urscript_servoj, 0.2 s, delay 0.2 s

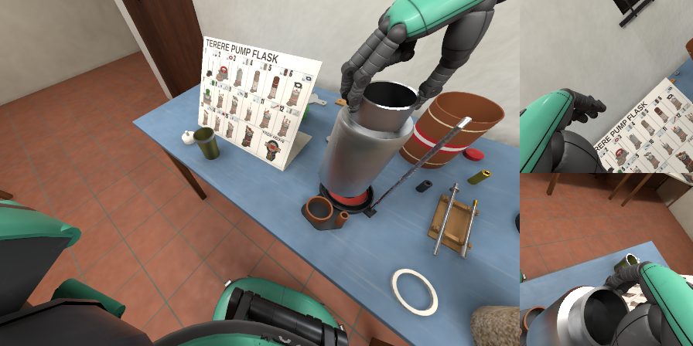R joints 124 47 -86 103 132 -76 -42, 438 -57 304, 1 0 -100, -19 98 0, 64, tips 16 9 124, 24 88 125, 6 87 125, -10 43 56, -22 42 51. L joints 77 74 0 99 105 -97 -6, 432 370 471, 30 -21 -93, -76 54 -36, 96, tips 15 12 123, 21 -106 124, 4 -106 125, -13 -107 122, -28 -104 102. Torso joints 160. Base. Head 19 41. Camera 179 27 450, 53 24 -81, 31 -95 -8
servoj([2.1567, 0.8118, -1.4981, 1.7949, 2.3072, -1.3342, -0.7260]) # right
rq_move(86) # right
set_thumb([0.016, 0.009, 0.124]) # right
set_index([0.024, 0.088, 0.125]) # right
set_middle([0.006, 0.087, 0.125]) # right
set_ring([-0.010, 0.043, 0.056]) # right
set_little([-0.022, 0.042, 0.051]) # right
servoj([1.3402, 1.2894, 0.0075, 1.7328, 1.8325, -1.6961, -0.1095]) # left
rq_move(0) # left
set_thumb([0.015, 0.012, 0.123]) # left
set_index([0.021, -0.106, 0.124]) # left
set_middle([0.004, -0.106, 0.125]) # left
set_ring([-0.013, -0.107, 0.122]) # left
set_little([-0.028, -0.104, 0.102]) # left
set_torso([0.160])
set_base([0.000, 0.000, 0.0000])
set_head([0.3300, 0.7213])

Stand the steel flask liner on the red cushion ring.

servoj([2.0710, 0.8983, -1.5751, 1.7870, 2.1981, -1.2496, -0.7591]) # right
rq_move(124) # right
set_thumb([0.018, 0.046, 0.116]) # right
set_index([0.023, 0.068, 0.124]) # right
set_middle([0.006, 0.068, 0.121]) # right
set_ring([-0.011, 0.043, 0.055]) # right
servoj([1.3288, 1.2921, 0.0161, 1.7345, 1.8344, -1.6947, -0.1115]) # left
set_base([0.000, 0.000, 0.0001])
